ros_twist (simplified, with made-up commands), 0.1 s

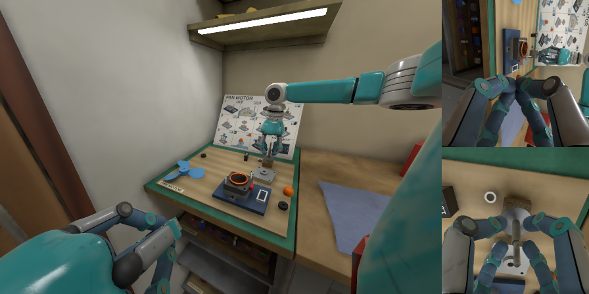R 389 -568 977, 0 -1 -100, -95 32 0, 28, tips 0 -21 123, 20 0 123, 0 20 123, -21 0 123. L 265 -92 1077, 46 -76 -46, 74 4 67, 3, tips 0 8 122, 7 0 122, 0 -8 123, -7 0 122. Base. Head -44 24. Camera 142 -64 1229, 66 -63 -41, -69 -72 0

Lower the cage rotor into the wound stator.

right_twist: {linear: {x: 0.000, y: 0.000, z: 0.000}, angular: {x: 0.00, y: 0.00, z: 0.00}}
right_gripper: {position: 0.027}
right_thumb: {thumb_x: 0.000, thumb_y: 0.020, thumb_z: 0.000}
right_index: {index_x: -0.024, index_y: 0.000, index_z: 0.001}
right_middle: {middle_x: 0.000, middle_y: -0.017, middle_z: -0.001}
right_ring: {ring_x: 0.017, ring_y: 0.000, ring_z: -0.001}
left_twist: {linear: {x: 0.000, y: 0.000, z: 0.000}, angular: {x: 0.00, y: 0.00, z: 0.00}}
left_gripper: {position: 0.000}
left_thumb: {thumb_x: 0.000, thumb_y: 0.000, thumb_z: 0.000}
left_index: {index_x: 0.000, index_y: 0.000, index_z: 0.000}
left_middle: {middle_x: 0.000, middle_y: 0.000, middle_z: 0.000}
left_ring: {ring_x: 0.000, ring_y: 0.000, ring_z: 0.000}
cmd_vel: {linear: {x: 0.000, y: 0.000}, angular: {z: 0.00}}
head: {pan: 0.00, tilt: 0.00}
